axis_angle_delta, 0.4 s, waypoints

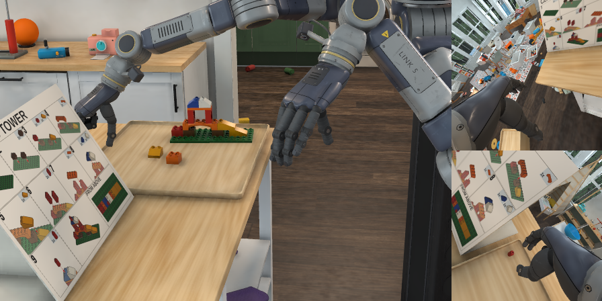R 695 -154 101, -1 1 -100, 98 18 -1, 42, tips 15 18 124, 24 75 126, 7 75 125, -9 40 65, -21 39 59. L 369 346 231, 0 0 -100, -91 -42 -1, 96, tips 15 12 123, 21 -106 124, 4 -106 125, -13 -107 122, -28 -104 102. Base. Camera 714 1312 617, -20 -91 -36, -97 23 -4

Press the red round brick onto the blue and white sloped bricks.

right position: 2.1 1.6 -4.1; rotation: -0.08 -0.08 -0.99 4.7; thumb: 0.0 0.0 0.0; middle: 0.0 0.0 0.0; ring: 0.0 0.0 -0.1; little: 0.0 0.0 0.0
left position: 0.0 0.0 0.0
